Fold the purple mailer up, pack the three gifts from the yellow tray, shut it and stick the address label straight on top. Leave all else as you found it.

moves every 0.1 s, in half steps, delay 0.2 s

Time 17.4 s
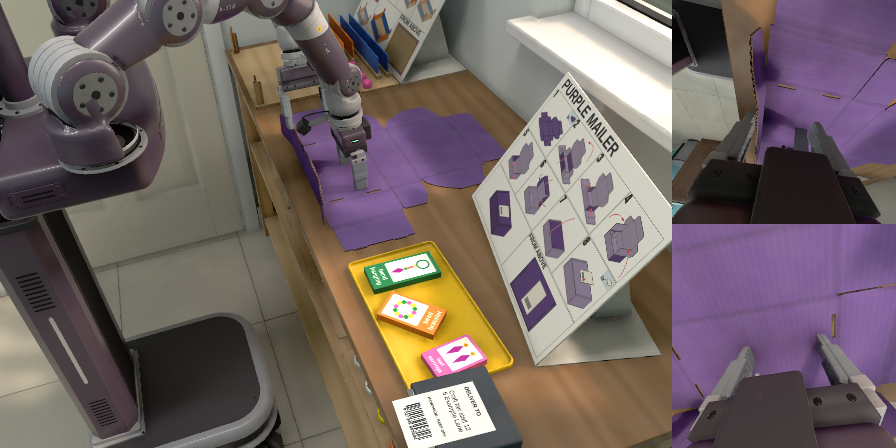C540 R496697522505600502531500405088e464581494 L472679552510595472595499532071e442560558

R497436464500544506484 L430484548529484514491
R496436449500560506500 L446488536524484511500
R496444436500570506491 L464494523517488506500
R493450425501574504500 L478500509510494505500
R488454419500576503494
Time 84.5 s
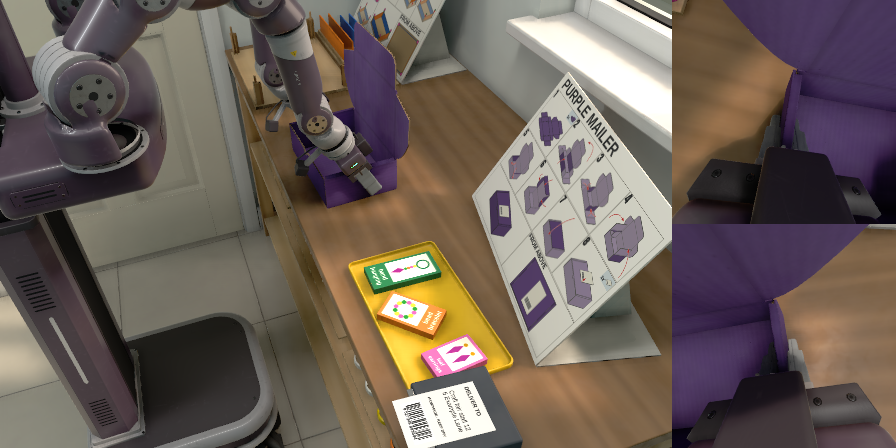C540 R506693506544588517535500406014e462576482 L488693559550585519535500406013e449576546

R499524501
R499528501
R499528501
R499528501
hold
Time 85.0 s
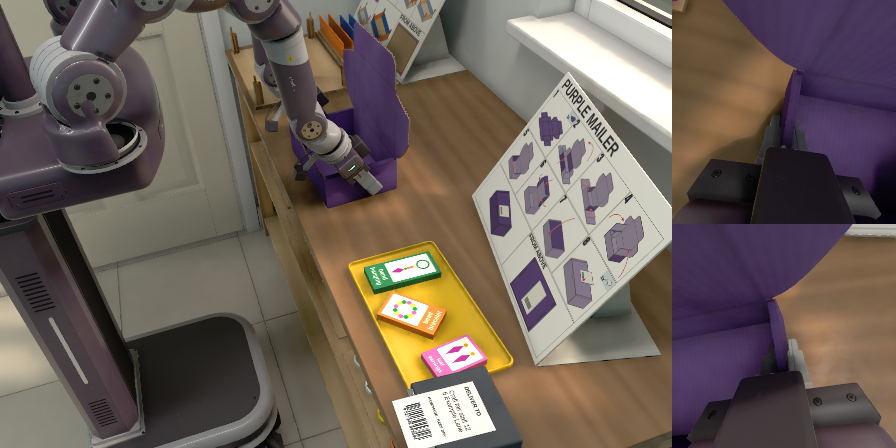C540 R507694506550584519535501406014e462578483 L487693559550585519536500407013e449576546

hold
hold
R498522504500498497512
R494514508499498501500
R491504514498498507510
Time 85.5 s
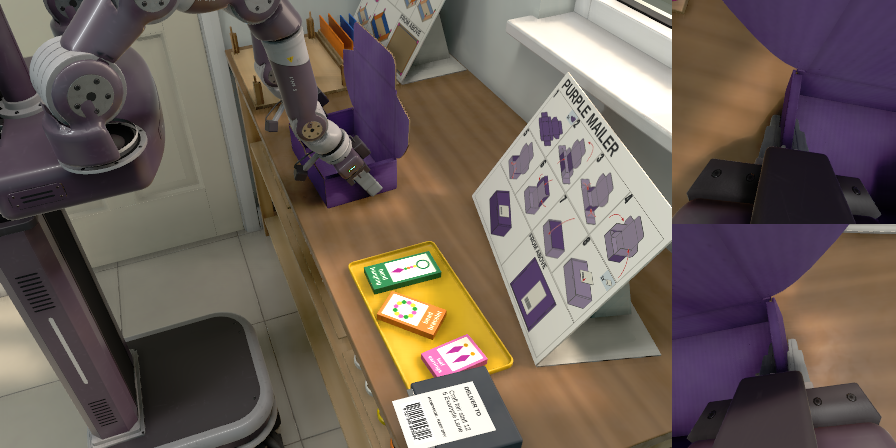C540 R507694506550585518534500406014e462579483 L487693559550585519536500407013e449576546

R494496514497500506500
R497494511499500501500
hold
R499494501500500497481
R502494493
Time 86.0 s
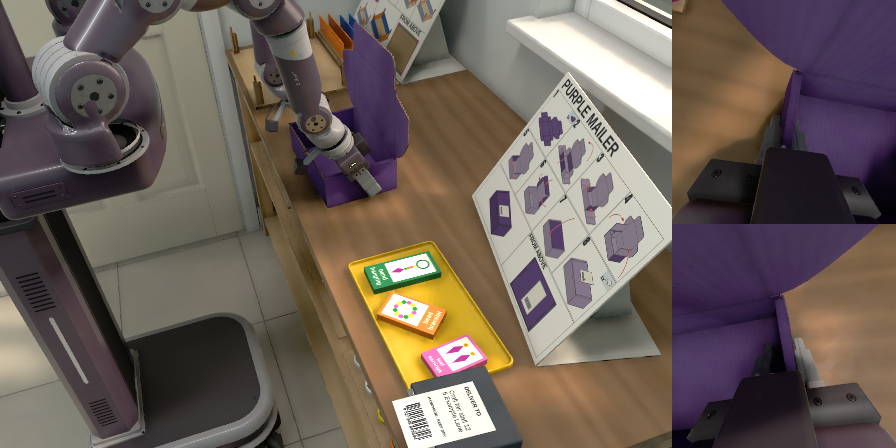C540 R505694508543589517535500406031e462577484 L488693559550585519536500407013e449576546

R505494487500500500476
R504494496
hold
R500496500
R500496500
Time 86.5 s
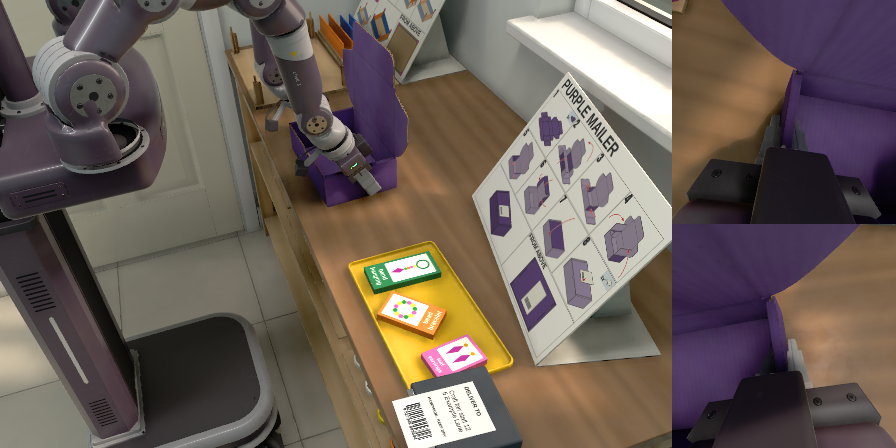C540 R506694506544588516535500406013e462577483 L488693559550584518535499406013e449576547

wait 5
R499496501
hold
R499496501
hold
hold
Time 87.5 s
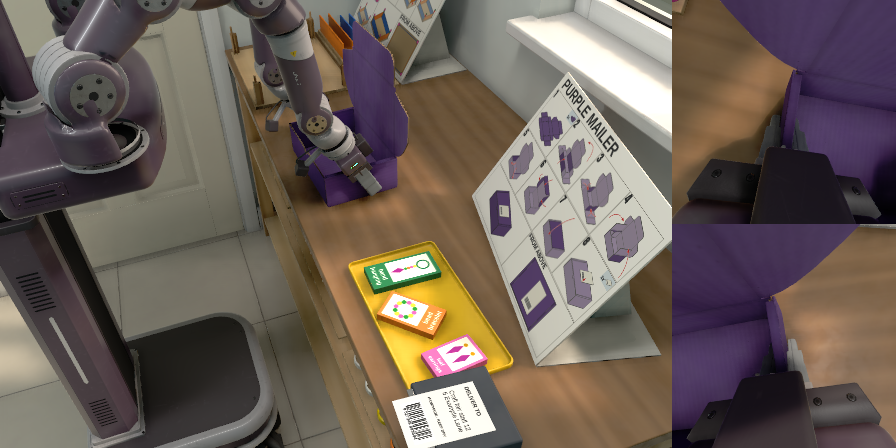C540 R506694506544588516535499406013e462576483 L488693559551584518535499406013e449576546

R499496501503500500509
hold
R500498503505498490500
R501500504508498485500
R500508506506500489500
R498516504
R497520503502498496500
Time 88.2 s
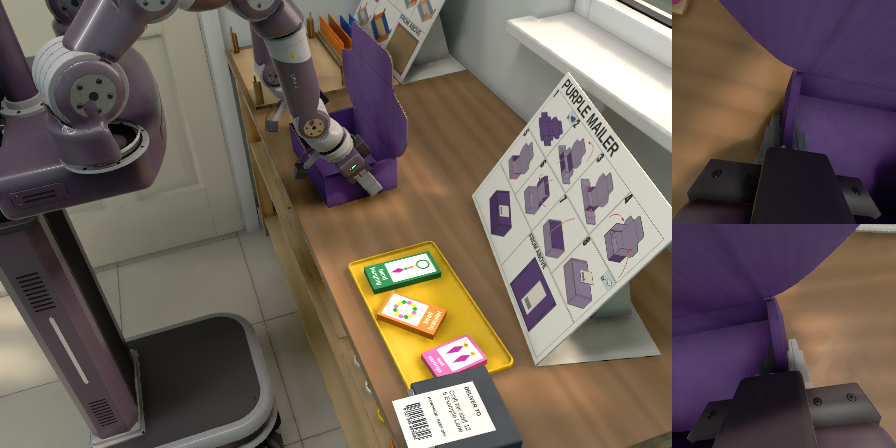C540 R507694506548586518535500406014e462578483 L488693559551584519535500406013e449576546

R497520503
hold
hold
hold
R496514501502500496510 L501496499502502496510
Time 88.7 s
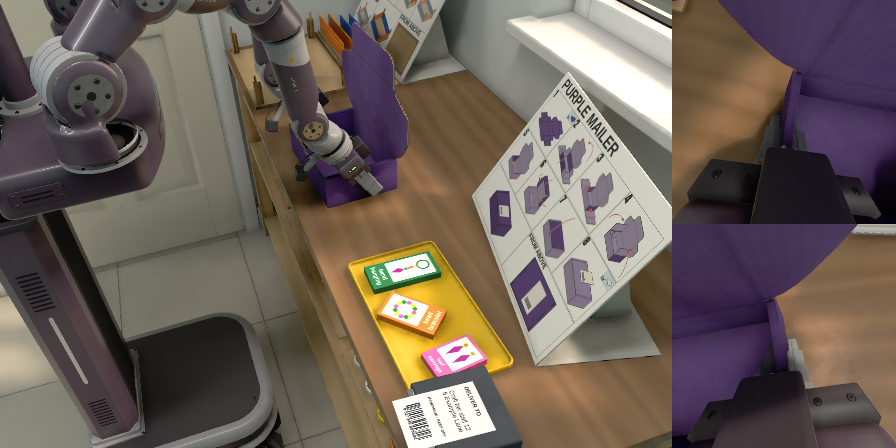C540 R507694506550585519535501406014e462579483 L487693559550585519536500407013e449576546

R494506500502500496516 L500488497502502496517
R485488498504496499500 L489472494497504497500
R473464495507494505500 L476458489492504500500
R468440492507494513500 L471442486488502511500
R465430489499494523500 L469436487486502523500
R476440489490498531500 L479442492486500532500
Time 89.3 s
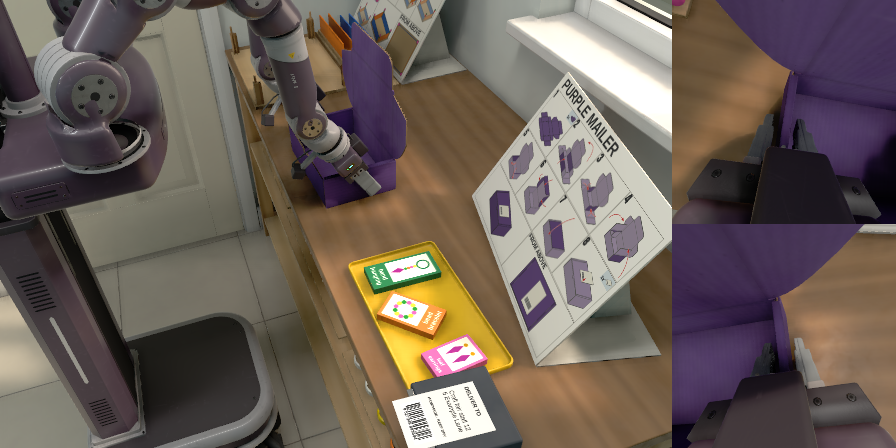C540 R504691506547585523538504407030e460574481 L485688558550585516534497406030e447570547

R490450493482502536500 L490452498489498538500
R496460496476502539500 L499462496487498542500
R497470497473502541500 L499472496487498548500
R499484493472502537500 L497486506494498546500
R506498486469502526500 L497500514504500537500
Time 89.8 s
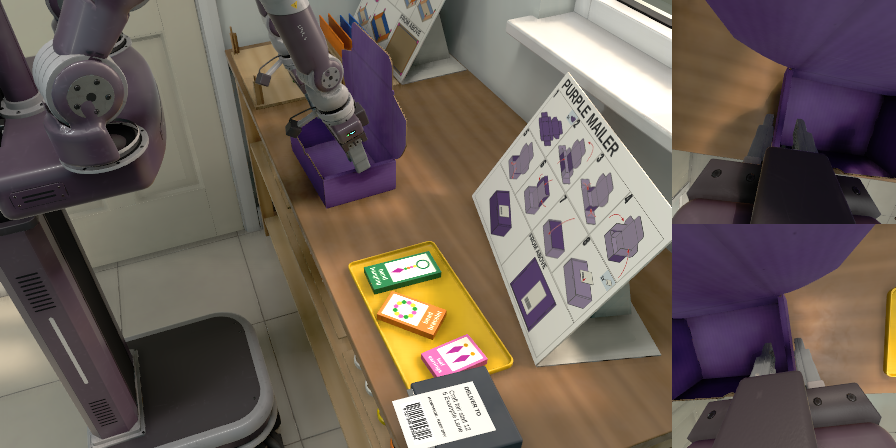C540 R499676504521597514537505407030e459559477 L481674556524597505535496407030e442554547

R509512483474502510500 L496512520512500522500
R509522483482500498500 L496522520514500509500
R506526489489500494500 L497526511510500502500
R500528494 L497526503506500500500
R499524499 L499522499
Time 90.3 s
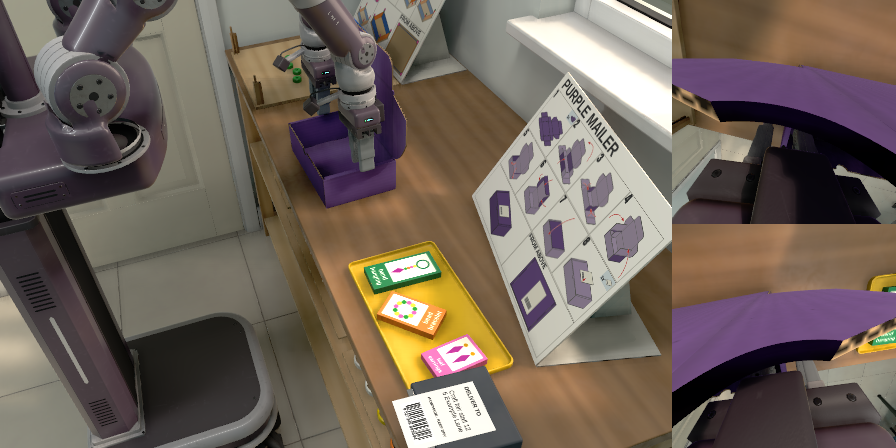C540 R501677501503600491536490407030e463565482 L481675560496600509536510407030e446559547

R497526497 L499524501
R499528496 L499526501
hold
hold
hold
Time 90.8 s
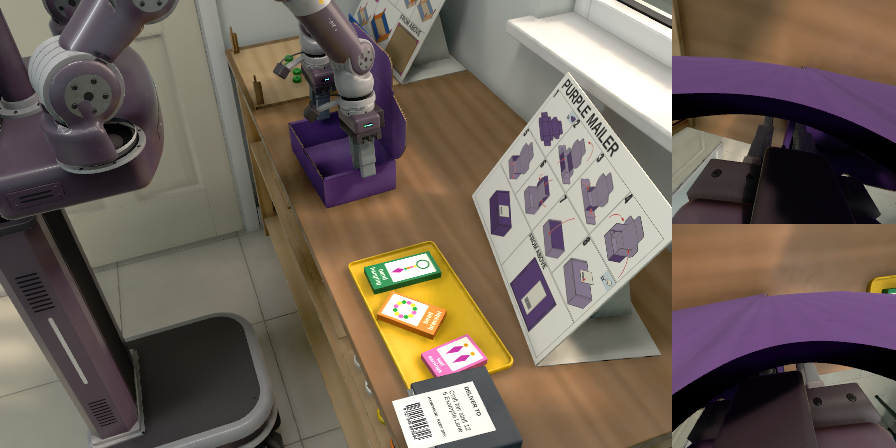C540 R502679501504599489536489407030e464568483 L480678560496599511536512407030e448562547

R499516496 L499512501
R499506496499500499506 L497500503
R499488490500500500500 L496480504
R496470484503500500521 L491460508500500500493
R498458472507500502500 L478450520497500497500
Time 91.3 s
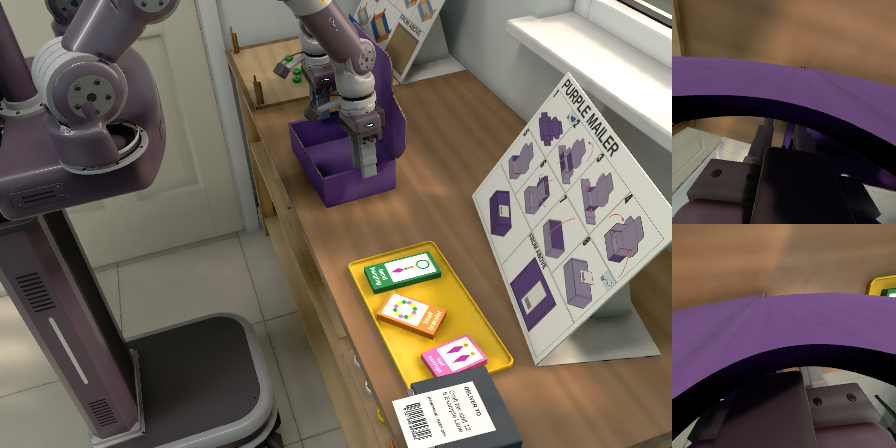C540 R502679501504599490536489407035e464567482 L480678561496599511536512407030e447562547

R498462456511502503518 L463452534494500497483
R504478439513502505500 L453462549493500498500
R512494424510502505500 L445470559492500497494
R519510406506504503500 L445472561492498497500
R523518395 L447474557492498497495
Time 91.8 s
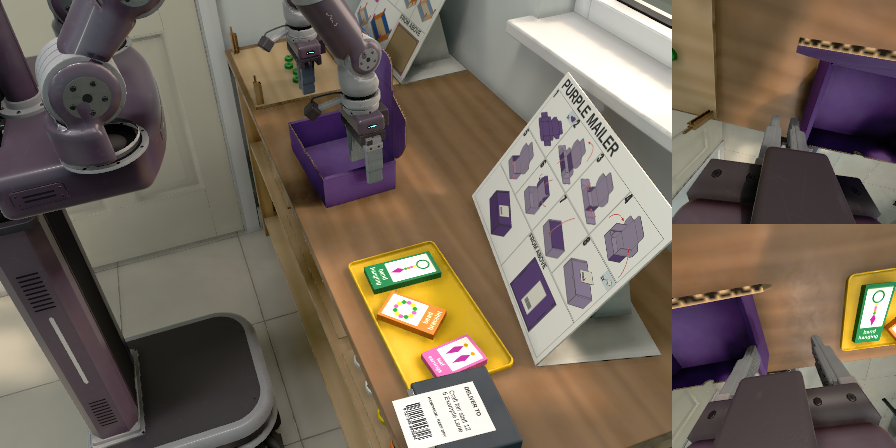C540 R502671491502600497535497406074e464558473 L473667568498600508536508407013e440551553

R523524386500504500500 L457480542493500498500
R525526385500506500500 L473486527
R527526388497506500500 L488492514499500501500
R525524398497504500500 L496498504
R517518421499504499500 L497500500500500500500
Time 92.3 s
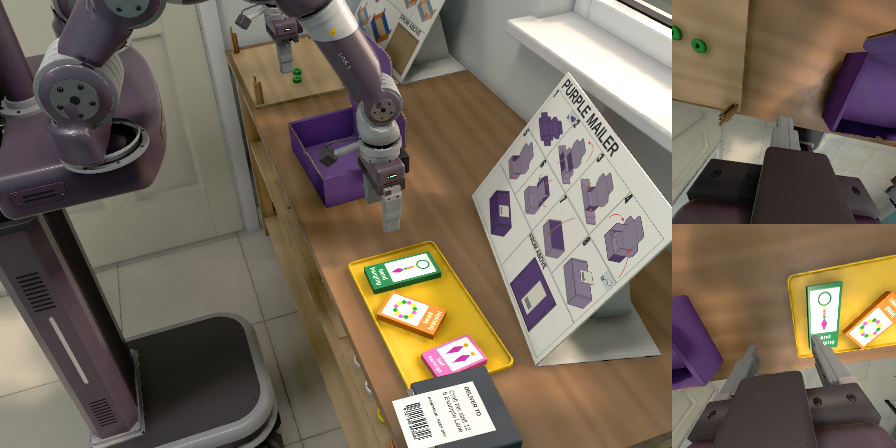C540 R510677460500600501531501405074e471560455 L461661582501600501536500407000e430544563

R509510448
R504504475
hold
hold
hold
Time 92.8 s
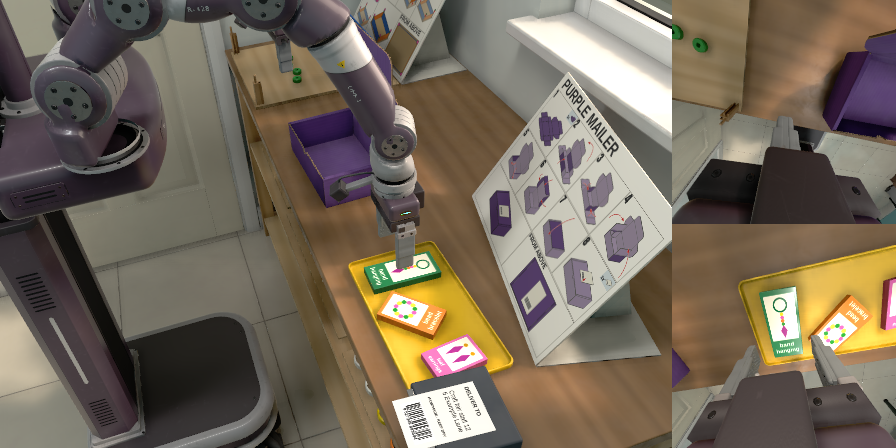C540 R513681445500600501529501404074e474565444 L461661582501600500536500407000e430544564

hold
hold
L496498501
hold
hold
hold
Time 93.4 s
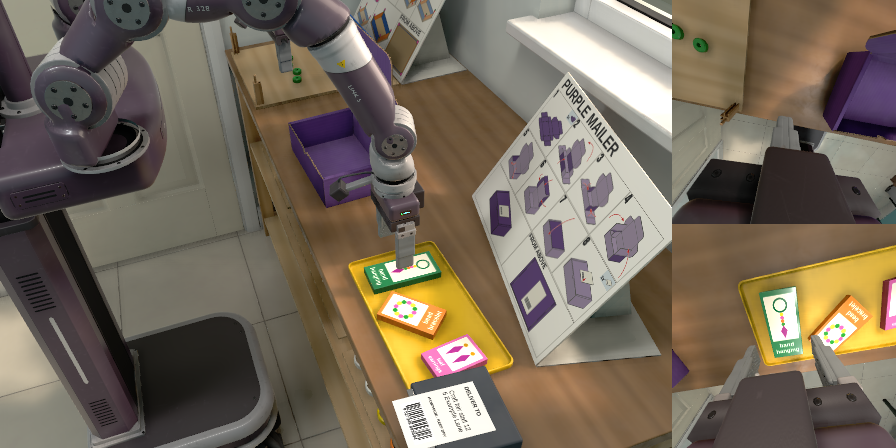C540 R513681445500600500529500404074e474565444 L461661582501600500536500407000e430544564

R503518500
R508538500500502500500
R511552500 L499500501
R508558500
R504548502
R500532500499500499470
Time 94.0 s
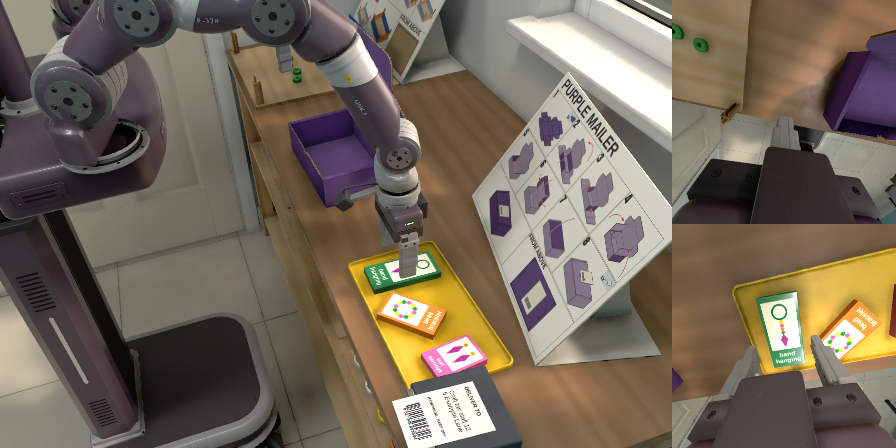C540 R515688445500600500528500404074e477572444 L461661582501600500536500407000e430544564

R497514500
hold
hold
hold
hold
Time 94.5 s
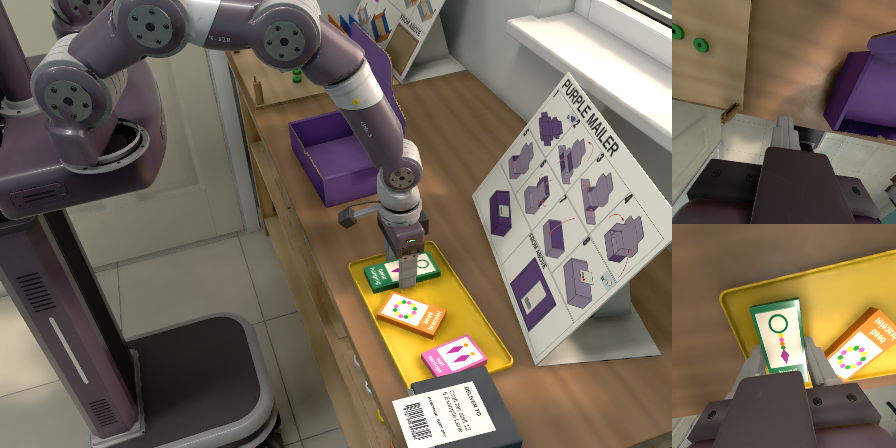C540 R515696446500600500528500404055e479579444 L461661583501600500536500407000e430544564

R499486501
R497468506
R495440518
R489418535
R481412559 L497498500
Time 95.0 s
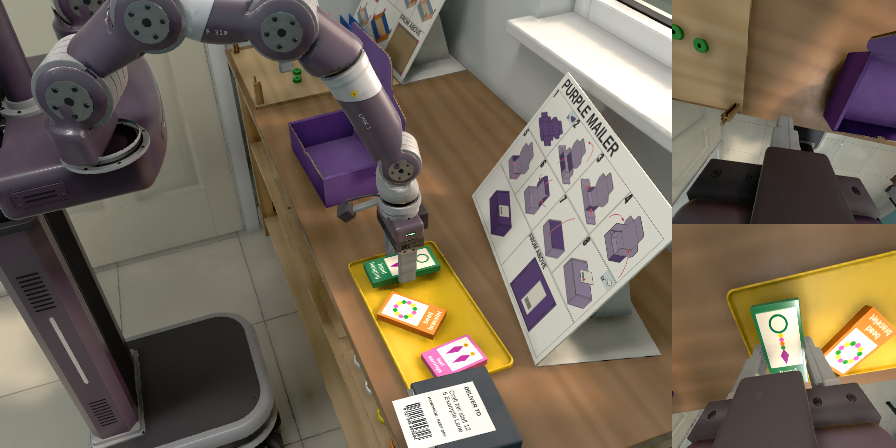C540 R515691447500600500528500404053e478576445 L461661583500600500536500407000e430544564

R475422580501496501500
R470444601501494501500
R467470615501492501500
R465488622501492501500
R462496624501494501500
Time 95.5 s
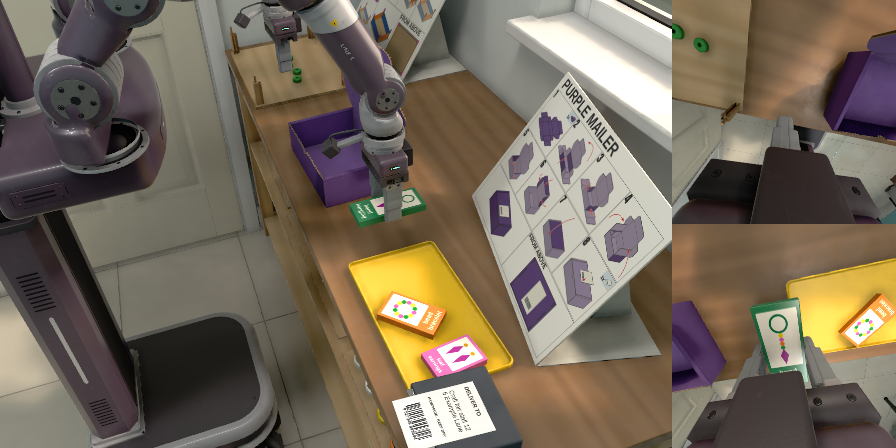C540 R510672467501600499531499405053e470559456 L461661583500600500536500407000e430544564

R461500623
R461502623503498500500
R461502620
R461502620
R461502620
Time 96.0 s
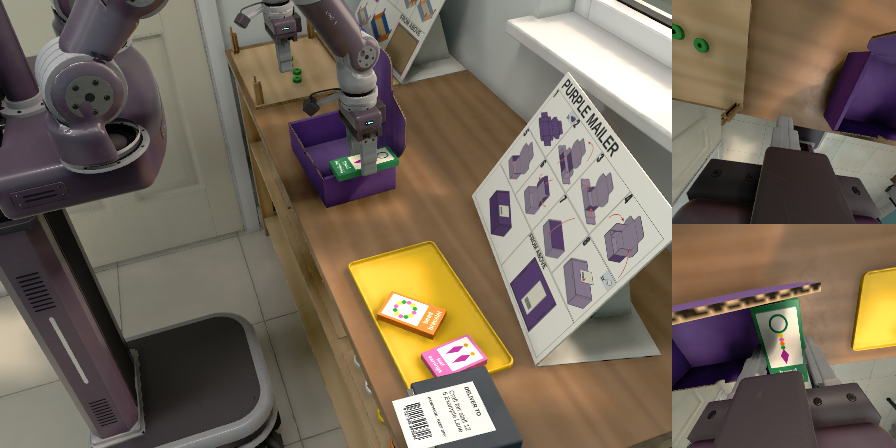C540 R500672500500600499535499406053e464559476 L461661583501600500536500407000e430544564

R460502619
R461502614
R464502606
R473502580
R482502552
